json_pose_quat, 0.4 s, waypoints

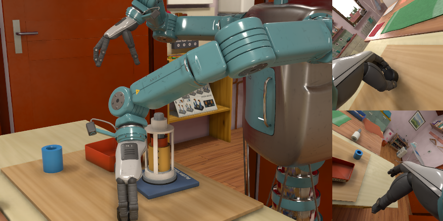R 526 -182 260, 0 0 -100, 100 0 0, 96, tips 15 -12 123, 21 106 124, 4 106 125. L 574 332 31, 0 0 -100, -9 -100 0, 35, tips 15 -21 124, 21 -71 125, 4 -70 125. Base. Camera 670 1128 447, -21 -94 -25, -98 22 -1
{"right": {"position": [0.526, -0.182, 0.260], "rotation": [0.000, -0.707, -0.707, 0.000], "gripper": 0.096, "thumb": [0.015, -0.012, 0.123], "index": [0.021, 0.106, 0.124], "middle": [0.004, 0.106, 0.125]}, "left": {"position": [0.574, 0.332, 0.031], "rotation": [0.000, -0.999, 0.043, -0.001], "gripper": 0.035, "thumb": [0.015, -0.021, 0.124], "index": [0.021, -0.071, 0.125], "middle": [0.004, -0.070, 0.125]}, "base": [0.000, 0.000, 0.000]}

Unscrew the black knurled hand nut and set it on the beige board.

{"left": {"position": [0.574, 0.332, 0.036], "rotation": [0.000, -0.998, 0.057, -0.001], "gripper": 0.043, "thumb": [0.015, -0.016, 0.124], "index": [0.021, -0.077, 0.126], "middle": [0.004, -0.076, 0.125]}}
